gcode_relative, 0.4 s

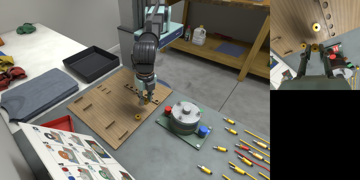R 453 -621 88, -1 0 -100, 35 94 0, 26. Camera 762 -977 581, -53 51 -68, 73 68 -6

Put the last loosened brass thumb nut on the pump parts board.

G91 G1 X-0.7 Y0.1 Z-34.1 A-0.1 B0.1 C-15.7 S18.1
